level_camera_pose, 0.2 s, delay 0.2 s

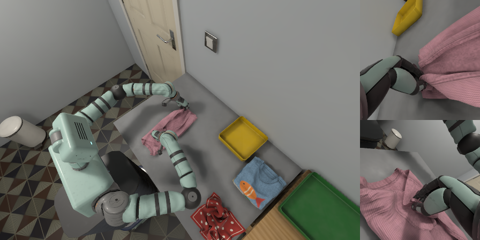R -243 954 393, -11 99 11, -75 -16 64, 3, tips 12 32 104, 18 48 105, 3 49 105. L -81 960 599, -5 100 8, -96 -7 28, 0, tips 14 -37 102, 18 -48 105, 4 -45 103. Base. Camera 983, -10 88 47, 99 11 0
R439738348489599511425484564003t500500500i500500500m500500500 L480740400495600508404493528000t500500500i500500500m500500500 B500500500

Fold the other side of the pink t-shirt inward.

R440738348496600505422493562015t501493501i500506500m500505500 L480739400502600499404502527016t498512502i500495500m500492502
